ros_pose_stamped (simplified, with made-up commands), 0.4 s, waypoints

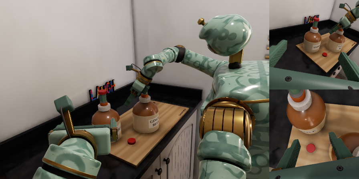R 489 16 1124, 54 16 -83, 29 -96 0, 62. L 365 390 1224, 60 -77 -19, -79 -60 -6, 110. Base. Camera 49 667 1450, 50 -80 -33, -86 -51 -6
right_pose: {position: {x: 0.4889, y: 0.0160, z: 1.1245}, orientation: {x: -0.946, y: -0.141, z: -0.290, w: 0.042}}
right_gripper: {position: 0.0619}
left_pose: {position: {x: 0.3647, y: 0.3902, z: 1.2240}, orientation: {x: 0.684, y: -0.359, z: 0.579, w: 0.262}}
left_gripper: {position: 0.1100}
base: {forward: 0.0000, left: 0.0000, turn_left: 0.000}

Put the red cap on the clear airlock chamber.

right_pose: {position: {x: 0.4671, y: 0.0543, z: 0.9710}, orientation: {x: -0.953, y: -0.083, z: -0.292, w: 0.026}}
left_pose: {position: {x: 0.3647, y: 0.3904, z: 1.2239}, orientation: {x: 0.683, y: -0.359, z: 0.579, w: 0.262}}
